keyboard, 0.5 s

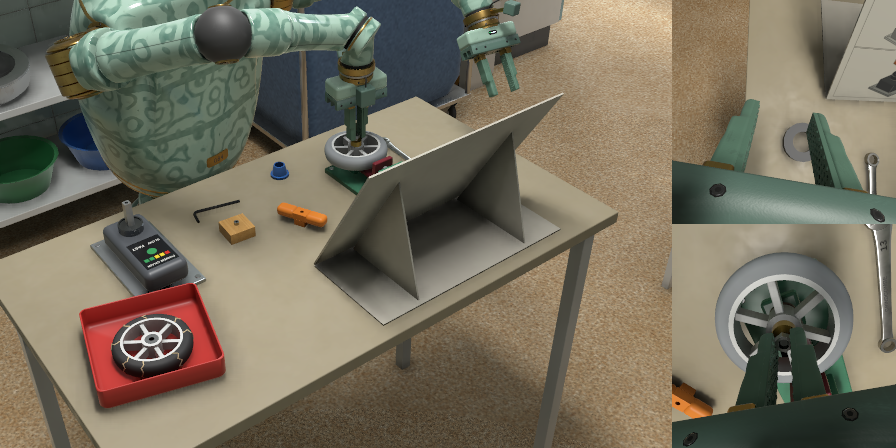R 29 883 1494, 0 100 0, 87 0 50, 12. L 319 824 1558, 29 77 -57, -89 0 -45, 41. Camera 1799, -1 60 80, 100 1 0

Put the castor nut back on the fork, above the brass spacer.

R> q22 z15
